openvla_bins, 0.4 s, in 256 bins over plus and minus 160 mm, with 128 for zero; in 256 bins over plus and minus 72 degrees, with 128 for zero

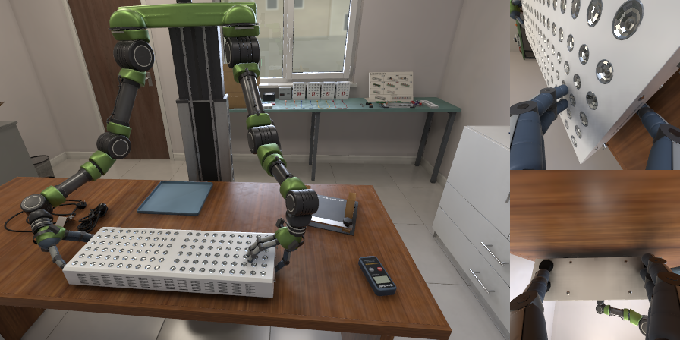R -592 288 947, 80 57 18, 8 -40 91, 126, tips 0 -76 145, 12 74 146, -12 74 147. L 21 287 859, -72 68 15, 66 59 47, 92, tips 0 63 144, 12 -46 148, -12 -46 148. Base. Camera 704, -3 -89 -45

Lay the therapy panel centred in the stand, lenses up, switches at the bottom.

128 126 133 128 128 128 255 128 129 129 128 128 128 128 129 128 128 128 128 128 128 128 157 128 128 128 128 128 128 128 128 128 128 128 128
